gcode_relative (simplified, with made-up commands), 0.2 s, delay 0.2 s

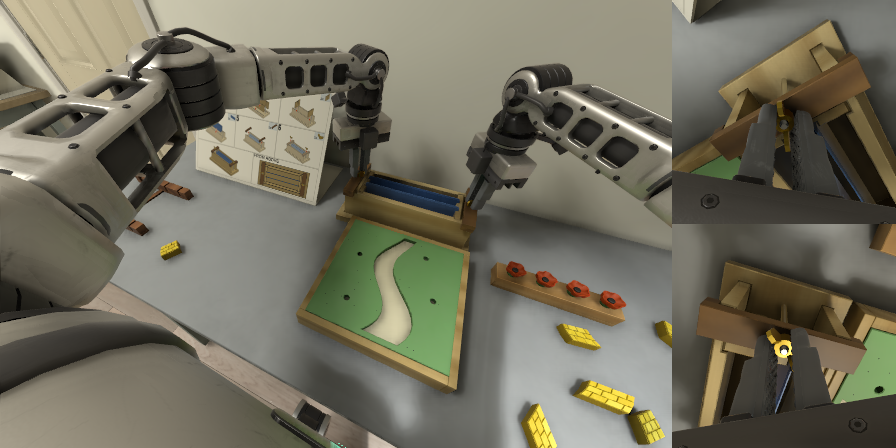R 575 -59 963, 0 -1 -100, -86 -51 0, 12. L 569 197 964, 0 -1 -100, 72 -69 0, 12. Base. Head 26 47. Camera 111 35 1296, 61 30 -73, 44 -90 0

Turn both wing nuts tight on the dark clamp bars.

T1 G91 G1 X0.0 Y0.0 Z0.0 A-0.1 B0.1 C-8.6 S0.0
T2 G91 G1 X0.4 Y-0.8 Z0.0 A0.0 B0.0 C-21.8 S0.0
